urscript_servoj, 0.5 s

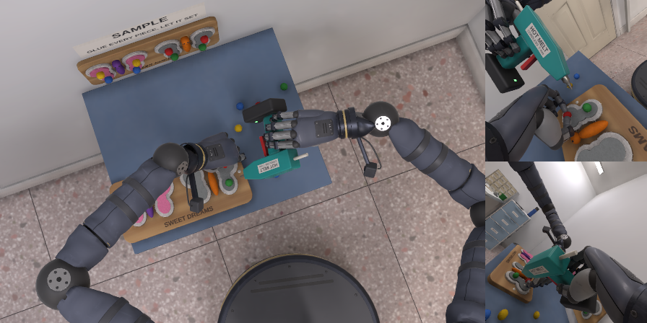R joints 58 33 -59 92 129 -45 -76, 530 41 944, 14 71 -69, -16 71 69, 22, tips 15 27 125, 21 64 125, 4 63 125, -13 62 122, -29 60 109. L joints 88 52 -103 99 111 -45 -42, 513 157 812, 1 0 -100, -21 98 0, 2, tips 18 -34 106, 19 -57 108, 7 -45 62, -10 -43 55, -22 -41 51. Torso joints 599. Base. Camera 318 136 2164, 14 -2 -99, -13 -99 0
servoj([1.0108, 0.5692, -1.0275, 1.5981, 2.2500, -0.7808, -1.3349]) # right
rq_move(196) # right
set_thumb([0.015, 0.027, 0.125]) # right
set_index([0.021, 0.064, 0.125]) # right
set_middle([0.004, 0.063, 0.125]) # right
set_ring([-0.013, 0.062, 0.122]) # right
set_little([-0.029, 0.060, 0.109]) # right
servoj([1.5362, 0.9026, -1.8060, 1.7343, 1.9319, -0.7785, -0.7385]) # left
rq_move(249) # left
set_thumb([0.018, -0.034, 0.106]) # left
set_index([0.019, -0.057, 0.108]) # left
set_middle([0.007, -0.045, 0.062]) # left
set_ring([-0.010, -0.043, 0.055]) # left
set_little([-0.022, -0.041, 0.051]) # left
set_torso([0.599])
set_base([0.000, 0.000, 0.0000])

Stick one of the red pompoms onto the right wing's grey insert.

servoj([1.0107, 0.5706, -1.0259, 1.6006, 2.2508, -0.7800, -1.3361]) # right
rq_move(237) # right
set_thumb([0.013, 0.060, 0.112]) # right
set_index([0.020, 0.048, 0.119]) # right
set_middle([0.004, 0.055, 0.121]) # right
set_ring([-0.012, 0.057, 0.120]) # right
set_little([-0.028, 0.058, 0.108]) # right
servoj([1.5097, 0.8933, -1.8056, 1.7203, 1.9276, -0.7656, -0.7576]) # left
rq_move(238) # left
set_thumb([0.018, -0.030, 0.107]) # left
set_index([0.019, -0.060, 0.108]) # left
set_ring([-0.010, -0.044, 0.055]) # left
